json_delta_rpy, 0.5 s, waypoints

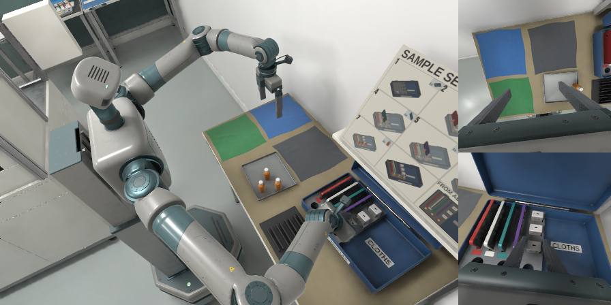R 665 -493 76, 64 4 -77, 6 -100 0, 44. L 630 29 269, 0 0 -100, 0 -100 0, 128. Base. Camera 239 -775 1078, 13 63 -77, 90 -40 -18

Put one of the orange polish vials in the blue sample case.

{"right": {"position": {"x": -17.1, "y": 54.9, "z": 52.0}, "rotation": {"roll": -0.5, "pitch": 6.3, "yaw": 3.4}, "grip": 0.28}, "left": {"position": {"x": -0.2, "y": 0.5, "z": 0.1}, "rotation": {"roll": -0.1, "pitch": -0.1, "yaw": 0.0}}, "base": {"forward": 0.7, "left": 0.0, "turn_left": 0.1}}
